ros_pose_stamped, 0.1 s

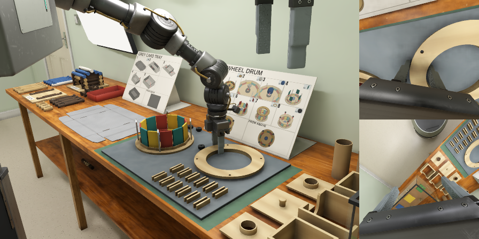R 540 -285 471, 0 0 -100, 0 100 0, 110. L 579 337 21, 0 0 -100, 17 -98 0, 46. Base. Camera 358 -732 552, 7 93 -35, 99 -10 -6
right_pose: {position: {x: 0.5398, y: -0.2846, z: 0.4714}, orientation: {x: 0.000, y: -1.000, z: 0.000, w: 0.000}}
right_gripper: {position: 0.1100}
left_pose: {position: {x: 0.5790, y: 0.3371, z: 0.0214}, orientation: {x: -0.996, y: -0.087, z: 0.000, w: 0.000}}
left_gripper: {position: 0.0456}
base: {forward: 0.0000, left: 0.0000, turn_left: 0.000}

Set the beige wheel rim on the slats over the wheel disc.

right_pose: {position: {x: 0.5397, y: -0.2845, z: 0.4715}, orientation: {x: 0.000, y: -1.000, z: 0.000, w: 0.000}}
left_pose: {position: {x: 0.5792, y: 0.3371, z: 0.0222}, orientation: {x: -0.996, y: -0.087, z: 0.000, w: 0.000}}
left_gripper: {position: 0.0298}
